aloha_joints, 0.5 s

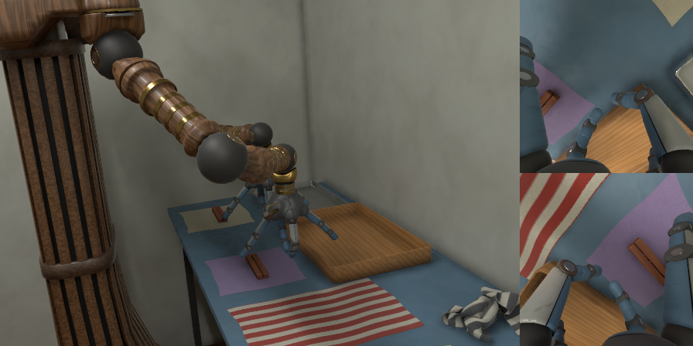R joints 67 63 -119 117 53 -79 -30, 496 -253 85, 0 0 -100, 0 100 0, 26, tips 0 -25 178, 140 0 163, 0 21 178, -144 0 159. L joints 41 44 -100 110 43 -98 -20, 506 33 103, 0 1 -100, 0 100 1, 28, tips 0 24 178, 145 0 158, 0 -24 179, -146 0 158. Torso joints 512. Base. Camera 98 -1669 725, 22 94 -26, 97 -25 -8
[0.721, 0.764, -1.752, 1.925, 0.754, -1.710, -0.348, 0.14, 0.000, 0.024, 0.178, 0.145, 0.000, 0.158, 0.000, -0.024, 0.179, -0.146, 0.000, 0.158, 1.167, 1.105, -2.078, 2.037, 0.918, -1.384, -0.516, 0.13, 0.000, -0.025, 0.178, 0.140, 0.000, 0.163, 0.000, 0.021, 0.178, -0.144, 0.000, 0.159, 0.512, 0.000, 0.000, 0.000]

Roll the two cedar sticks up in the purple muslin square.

[0.643, 0.751, -1.714, 1.884, 0.745, -1.706, -0.327, 0.14, 0.000, 0.024, 0.178, 0.146, 0.000, 0.158, 0.000, -0.024, 0.179, -0.146, 0.000, 0.157, 1.157, 1.110, -2.059, 1.999, 0.937, -1.370, -0.548, 0.05, 0.000, -0.018, 0.175, 0.134, 0.000, 0.167, 0.000, 0.011, 0.173, -0.135, 0.000, 0.166, 0.512, 0.000, 0.000, 0.000]
